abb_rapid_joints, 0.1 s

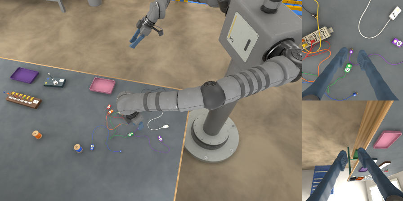R joints 60 63 -58 126 84 -110 105, 551 -330 176, 55 -15 -82, 25 97 0, 24. L joints 93 9 -124 46 -82 89 -154, 659 126 50, -14 -5 -99, -41 91 1, 24. Camera 730 610 1016, -16 -52 -84, -95 31 -2
T_ROB_R: MoveAbsJ [60.5,62.8,-57.9,125.5,84.5,-109.8,104.7], vmax, fine, tool0;
T_ROB_R: g_MoveTo 24.4;
T_ROB_L: MoveAbsJ [93.5,9.2,-124.3,45.5,-81.8,89.0,-153.8], vmax, fine, tool0;
T_ROB_L: g_MoveTo 24.2;

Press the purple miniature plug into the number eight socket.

T_ROB_R: MoveAbsJ [60.5,62.8,-58.0,125.5,84.5,-109.8,104.7], vmax, fine, tool0;
T_ROB_L: MoveAbsJ [92.1,8.7,-123.8,43.4,-81.8,90.7,-158.5], vmax, fine, tool0;
